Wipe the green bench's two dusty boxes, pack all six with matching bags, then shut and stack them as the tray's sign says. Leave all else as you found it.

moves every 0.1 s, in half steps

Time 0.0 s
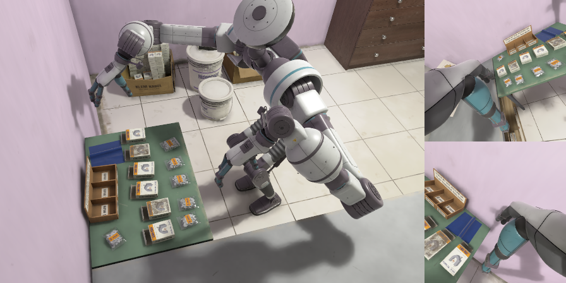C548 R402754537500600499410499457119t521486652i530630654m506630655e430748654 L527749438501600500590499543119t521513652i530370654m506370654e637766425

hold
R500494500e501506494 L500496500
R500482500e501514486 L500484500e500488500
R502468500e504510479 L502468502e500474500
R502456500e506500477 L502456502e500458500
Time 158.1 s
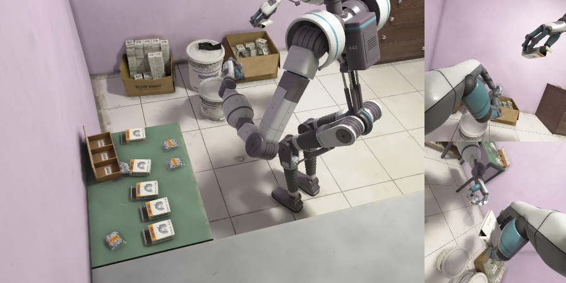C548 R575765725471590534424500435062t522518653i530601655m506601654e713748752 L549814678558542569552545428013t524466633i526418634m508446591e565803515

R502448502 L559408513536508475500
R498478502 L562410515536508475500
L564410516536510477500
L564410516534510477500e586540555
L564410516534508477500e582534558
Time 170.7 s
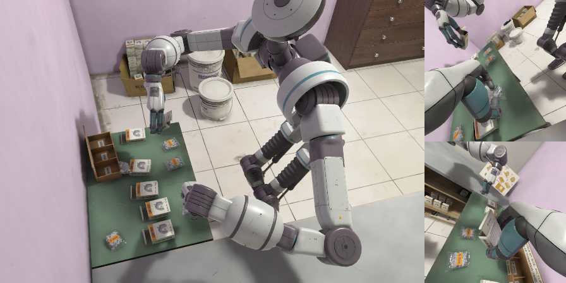C548 R451763507497599488503488401062t522518654i529601655m506601654e470754643 L488790425488599496526500404013t524466633i526418634m508446591e602759376

R522514453496518466500 L518582499
R520516456496518466500 L510572500501500496500
R522516455495518464500 L504558499
R522518455493520465500 L502548500
R520516456493520465500 L500538500
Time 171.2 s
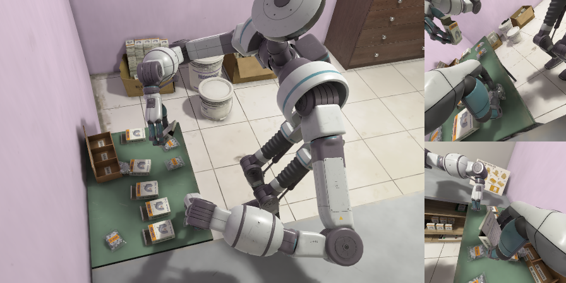C548 R458766495525595482482486403062t522518654i529601655m506601654e469762634 L490806424490600497526500404013t524466633i526418634m508446591e606764378

R522516457493518465500 L500532500
R522516457495518464500 L500520500t500502501i499498501
R522518455496518466500 Lm500500501
R522518455496520466500 L500500500t500505500i499495500
R524520455493520465500 L500498500t501501500i500498500m500500501
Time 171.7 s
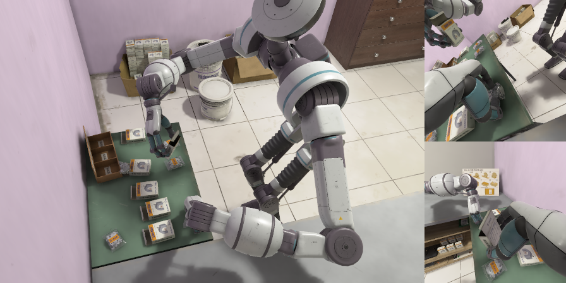C548 R464770484549582472463491408062t522518654i529601655m506601654e471771627 L490809424490599497526500404019t524469633i525415635m508446592e606765379

R524524453493518465500e521538480 L500496500t501504500i500495500m500500501
R525530450494518467500t502513498 L500492500t500502500i500498500
R523542451495516472500 L500490498t500505500i499495500
R523552451496512478500 L500492500t500501500i500499500
R518558456497508486500 L500490500t500504500i499496500
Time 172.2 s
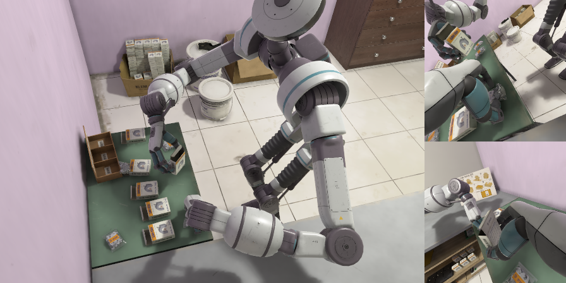C548 R471779471564567462450498413062t523518653i529601655m506601654e477782620 L490807425490599497526500404025t524473633i525410635m508446593e606764379

R515558461499506492500 L500490500t500502500i500499500
R510558466 L500490500t500505504i499496504
R509552470t500512499 L500490500t497507509i498496507
R505534483500500500500 L500492500t496509514i497491514
L500492500t496507512i498495511
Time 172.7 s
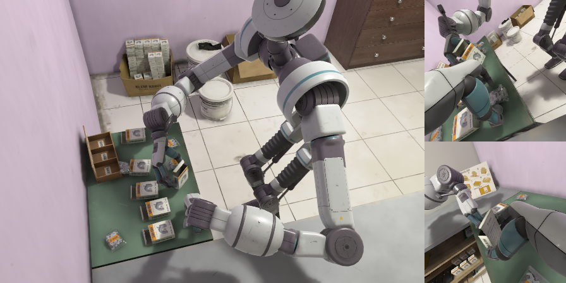C548 R473791464565565460449499414062t523518653i529601655m506601654e482789614 L490805424490599497526500404040t521484645i522400647m508446593e606763378

L500492500t497503507i499496507
L500488500t500503502i500498502
R500500500 L500470500t499502501
L500448498t501500500
Rt499513499 L499426492t502498499
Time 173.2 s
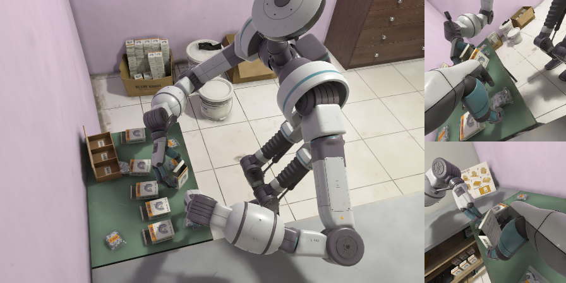C548 R473791464565565460449499414062t523518653i529601655m506601654e482789614 L490797424490599497526500404044t520486650i521398651m508446593e605761377

L499416484t500499500
L498424480
L499440482t501501500
L498466490t501501500
hold
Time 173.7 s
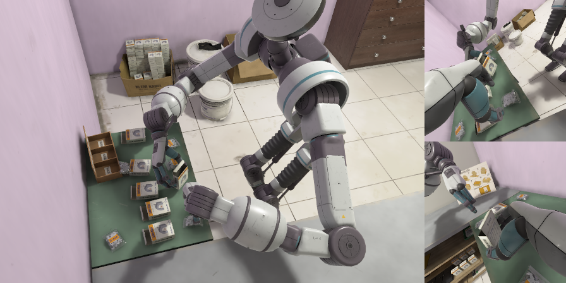C548 R473791464565565460449499414062t522518654i529601655m506601654e482789614 L489782421490599497526500404044t521486650i521398651m508446593e603755374

Lt499500500
Lt499500500
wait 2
R500512500
R500526500
R500532500
R500528500
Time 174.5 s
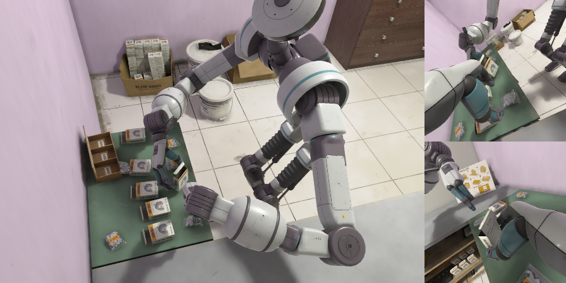C548 R473795464565565460449499414062t522518654i529601655m506601654e483790615 L489782421490599497526500404044t520486650i521398651m508446593e602755374

R500522500 L500500498
R500518500
R500510500
hold
hold
Rt500510499i500495500m500496499
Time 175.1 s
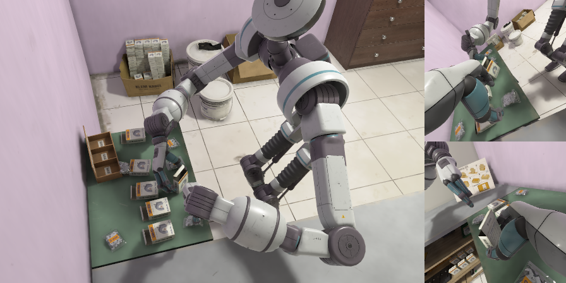C548 R473799464565565460449499414062t522518653i529601655m506601654e485791615 L489782420490599497526500404044t520486650i521398651m508446593e602755374

Rt500503500i500498500m500499500
Rt500499500i500501500m500501500
hold
Ri500501500m500501500
Rt500499500i500501500m500501500
Rt500497500i500503500m500503500
Rt500491500i500507500m500507500
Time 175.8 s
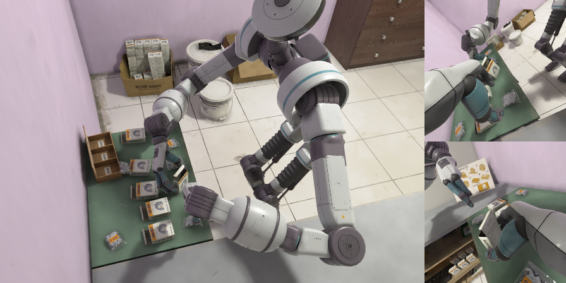C548 R473799464565565460449499414070t522514654i529604655m506604654e485791615 L489782420490599497526500404044t520486650i521398651m508446593e602755374

Rt500489500i500509500m500509500
Rt499492500
Ri501502500m500502501
hold
R496496503m500499500
R480480512
